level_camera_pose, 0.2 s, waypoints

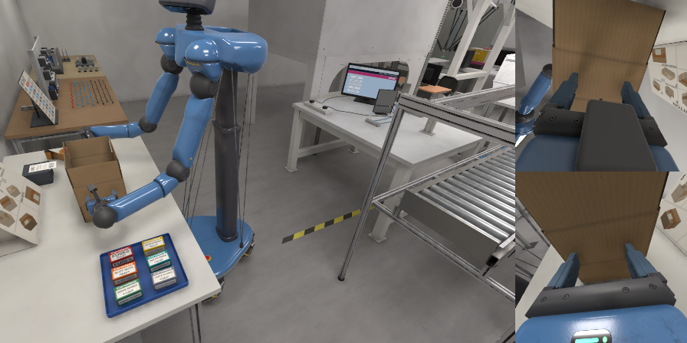R -775 727 1180, 50 26 -83, -86 1 -51, 82. L -604 726 898, -50 26 83, -86 0 -52, 82. Base. Camera 870, 3 53 85, 100 -6 0
R306682545550526417414501449082 L349682474450526583414500448082 B500500500

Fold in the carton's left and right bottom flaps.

R306681545550526417414501449082 L349681474450526583414500448082
